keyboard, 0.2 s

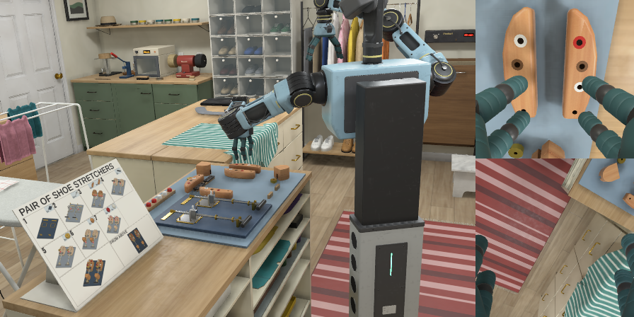R 345 230 2013, 0 100 0, -100 0 -9, 112, tips 19 -66 131, 19 66 131, -19 66 131, -19 -66 131. L -7 627 1980, 1 100 -1, 38 1 93, 46, tips 19 31 131, 19 -31 131, -19 -31 131, -19 31 131. Base. Camera 1605, -2 31 95, 100 5 0

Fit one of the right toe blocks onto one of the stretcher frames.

L> d2 f13 w10
